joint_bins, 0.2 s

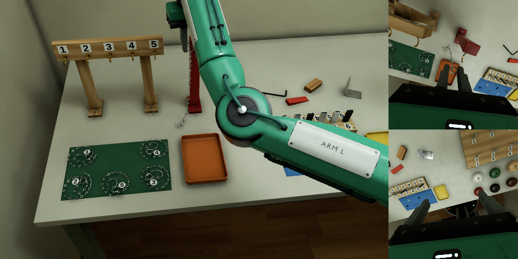R joints 116 13 -93 81 114 -97 69, 578 16 346, 0 0 -100, 0 -100 0, 110. L joints 90 66 -59 54 71 -114 1, 574 719 280, 1 0 -100, 29 -96 0, 19. Torso joints 567. Camera -179 701 791, 66 0 -75, 1 -100 0

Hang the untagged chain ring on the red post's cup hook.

128 128 128 128 128 128 128 255 123 125 129 132 130 131 135 35 128
